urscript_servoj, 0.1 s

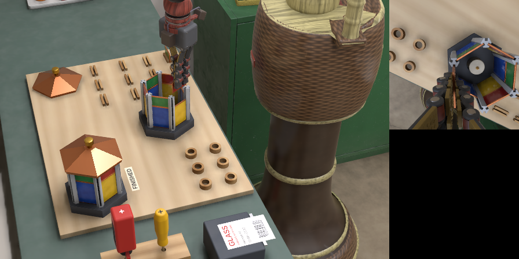R joints -32 10 36 100 0 35 -10, 455 264 1099, 0 0 -100, 67 -74 0, 2. Torso joints 415. Base. Camera 564 1667 2111, -8 -76 -65, -99 11 0
servoj([-0.5553, 0.1669, 0.6214, 1.7467, -0.0016, 0.6046, -0.1794])
rq_move(252)
set_torso([0.415])
set_base([0.000, 0.000, 0.0000])

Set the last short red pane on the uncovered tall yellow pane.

servoj([-0.5575, 0.1668, 0.6262, 1.7490, -0.0039, 0.5903, -0.1665])
rq_move(255)
set_base([0.000, 0.000, 0.0001])
